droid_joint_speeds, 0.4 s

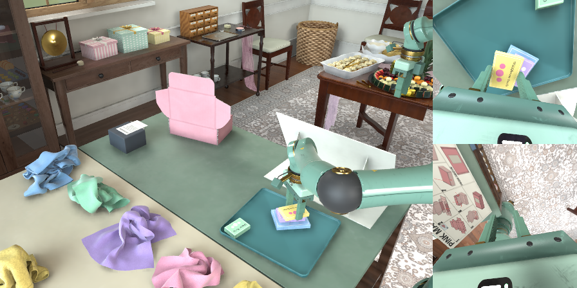R joints 145 34 -114 104 159 -106 94, 450 -160 1126, 0 -2 -100, 0 -100 2, 34. L joints 106 65 -112 108 113 -87 137, 463 344 863, 0 0 -100, 93 -37 0, 53. Torso joints 268. Base. Camera -50 1092 1625, 66 -55 -52, -64 -77 1

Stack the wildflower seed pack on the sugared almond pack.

[0.00, 0.00, 0.00, 0.00, 0.00, 0.00, 0.00, 0.69, -0.22, -0.30, 0.07, -0.29, -0.09, 0.15, -0.44, 0.61, 0.000, 0.000, 0.000, 0.000]
